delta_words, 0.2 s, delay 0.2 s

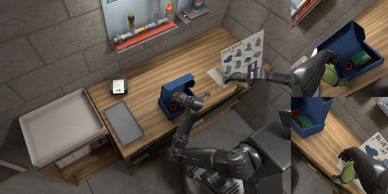R 582 1070 727, 4 100 -4, -66 5 75, 62, tips 15 8 124, 21 85 125, 4 85 125, -13 86 122, -27 88 109. L 228 1047 581, 4 100 4, 49 1 -87, 67, tips 15 -6 125, 21 -87 125, 4 -89 125, -12 -87 122, -27 -86 110. Base. Camera 1990, 0 86 51, 100 0 0

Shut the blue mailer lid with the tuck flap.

R right 0t500500500i500500500m500500500r500500500l500500500 L left 8 up 94 away 22 tipaway 8 tipright 7 close 9t499497500i500504500m499504500r500506500l500502498 B500500500
